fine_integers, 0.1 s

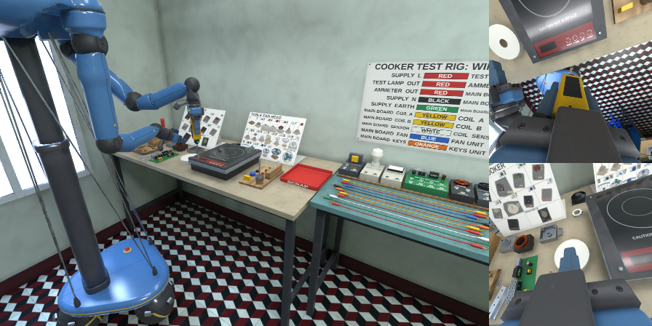R 502 28 160, 80 30 -51, 27 -95 -13, 0. L 471 -203 277, -1 1 -100, -24 -97 -1, 46. Base. Camera -113 -1344 612, 57 73 -38, 78 -62 -2
50164,2765,16011,-25216,-2610,-13917,0,47148,-20271,27659,-31083,3792,139,4625,0,0,0

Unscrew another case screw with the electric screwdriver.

50164,2814,16010,-25217,-2615,-13917,0,47126,-20218,27781,-31088,3794,143,3349,2988,-1959,-5
